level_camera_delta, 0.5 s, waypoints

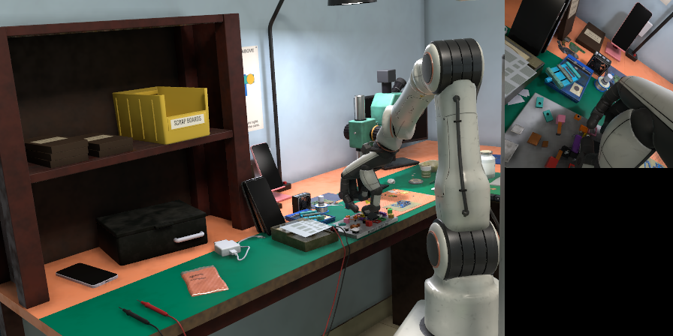R 268 533 1653, 1 100 -8, -59 7 80, 6, tips 24 48 155, 26 86 157, 9 63 102, -14 58 90, -30 55 84. Camera 560, -2 22 97, 100 8 0

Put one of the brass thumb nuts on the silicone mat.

R502476508486526492499t500501500i500500500m500500503r500500503l500500500
